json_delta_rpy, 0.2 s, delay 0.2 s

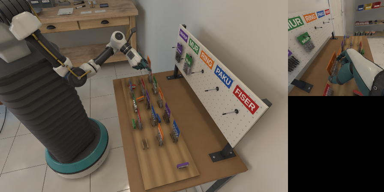R 424 -499 193, 55 -45 -71, -64 -77 -1, 39, tips 15 10 124, 14 83 125, 6 44 63, -10 41 56, -22 41 51. Base. Camera -199 -936 716, 56 42 -71, 60 -80 -1

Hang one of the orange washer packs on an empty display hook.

{"arm": {"position": {"x": -7.5, "y": -43.6, "z": 6.8}, "grip": 0.25}}
